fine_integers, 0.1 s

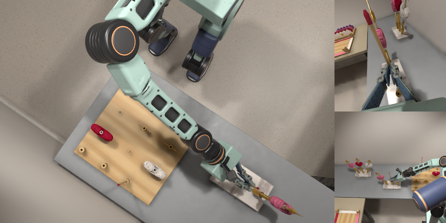R 434 507 894, 4 77 -64, 100 -5 0, 4. Base. Camera 516 261 2158, -10 -6 -99, -57 82 0
43372,50663,89404,-17480,-16671,-8221,431,0,0,0

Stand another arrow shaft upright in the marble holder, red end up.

43368,50661,89404,-17480,-16670,-8219,3394,-3,3,3
